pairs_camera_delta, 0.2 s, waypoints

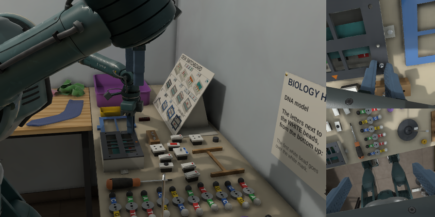R -64 -80 698, -4 94 35, 24 35 -91, 110. L -123 78 1197, -3 94 34, 16 -33 93, 15. Base. Camera 562, 4 -94 -35

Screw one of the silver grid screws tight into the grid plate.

R: position x=+0 y=+0 z=+0 | L: position x=-1 y=+0 z=+0 rotation rx=+0.1 ry=-1.9 rz=-0.7 grip=+8 | base forward=+0 left=+0 turn_left=+0.0
